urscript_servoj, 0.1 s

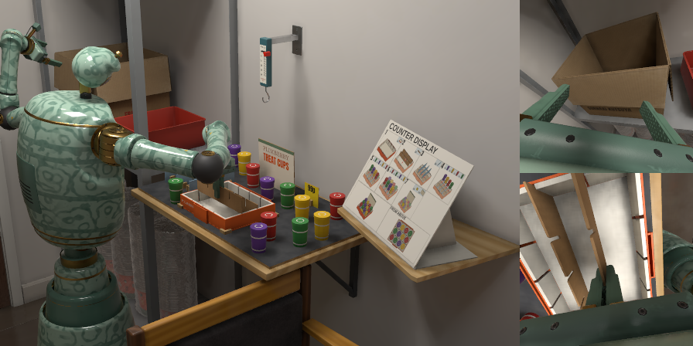R joints 91 65 -84 125 -130 112 -70, 402 -279 83, 0 -1 -100, -100 -6 0, 3. L joints 144 119 -52 115 131 -132 19, 184 631 423, 82 41 -41, 16 -83 -53, 110. Torso joints 305. Base. Camera -746 -2234 1033, 52 77 -36, 83 -56 -1
servoj([1.5910, 1.1279, -1.4682, 2.1769, -2.2650, 1.9490, -1.2234]) # right
rq_move(249) # right
servoj([2.5049, 2.0821, -0.9103, 2.0155, 2.2832, -2.2971, 0.3397]) # left
rq_move(0) # left
set_torso([0.305])
set_base([0.000, 0.000, 0.0000])

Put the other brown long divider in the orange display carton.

servoj([1.5880, 1.1236, -1.4756, 2.1815, -2.2785, 1.9504, -1.2159]) # right
rq_move(255) # right
servoj([2.5040, 2.0819, -0.9087, 2.0151, 2.2841, -2.2978, 0.3403]) # left
set_base([0.000, 0.000, 0.0002])
